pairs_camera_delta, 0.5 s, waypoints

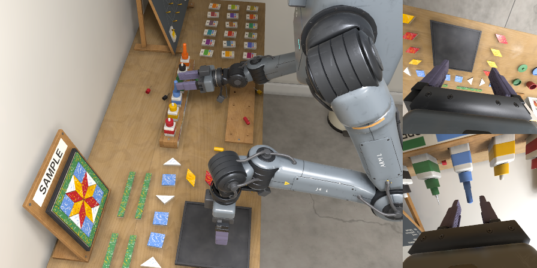R -74 -190 1486, -97 6 24, -12 74 -67, 45. L 54 219 1029, 0 67 74, -11 74 -67, 94. Base. Camera 1119, 0 -67 -74

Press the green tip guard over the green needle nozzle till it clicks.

R: position x=+30 y=-50 z=+33 rotation rx=-5.4 ry=+26.8 rz=-20.4 | L: position x=+0 y=+0 z=+0 | base forward=+0 left=+0 turn_left=+0.0
